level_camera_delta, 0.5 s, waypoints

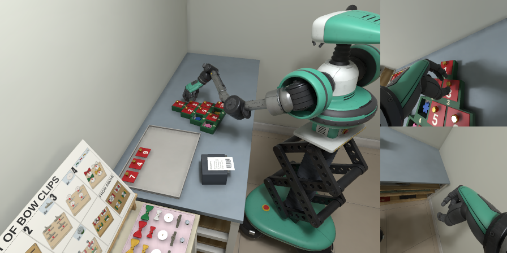R 733 583 1431, 0 100 0, -57 0 82, 10, tips 15 29 124, 15 65 126, 6 44 74, -10 40 66, -22 39 59. L 2 855 1278, -3 100 1, 99 3 12, 24, tips 15 -27 125, 23 -67 126, 6 -66 126, -10 -40 66, -21 -39 60. Base. Camera 928, 0 64 77, 100 0 0

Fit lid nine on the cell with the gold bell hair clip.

R500500500500500500501t500500500i500500500m500500500r500500499l500500499 L417478370499514498501t500500500i500500500m500500500r500500500l500500500 B500500500
